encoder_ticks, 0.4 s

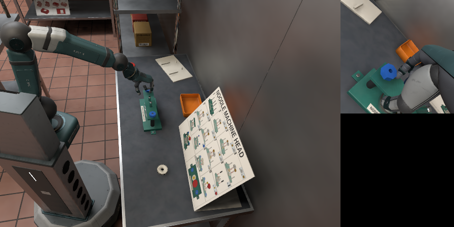R joints 62 -1 122 22 0, 292 -409 109, 0 0 -100, 47 -88 0, 25, tips 15 19 124, 15 76 125, 6 44 74. Torso joints 505. Base. Camera -543 -612 883, 68 5 -73, 15 -99 7
2756,2040,3433,2299,2046,25,15,19,124,15,76,125,6,44,74,505,0,0,2048

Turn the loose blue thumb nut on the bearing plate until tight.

2752,2007,3469,2293,2050,23,15,19,124,15,71,125,7,44,74,505,0,0,2048
